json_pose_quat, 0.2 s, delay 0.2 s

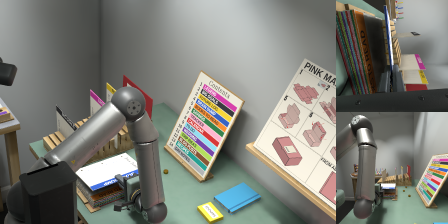R 164 -357 78, 99 1 -14, 14 0 99, 2. Camera -1069 356 1282, 68 -49 -54, -56 -83 6
{"arm": {"position": [0.164, -0.357, 0.078], "rotation": [0.462, 0.532, 0.536, 0.466], "gripper": 0.002}}

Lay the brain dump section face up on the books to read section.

{"arm": {"position": [0.164, -0.357, 0.068], "rotation": [0.462, 0.532, 0.535, 0.466], "gripper": 0.000}}
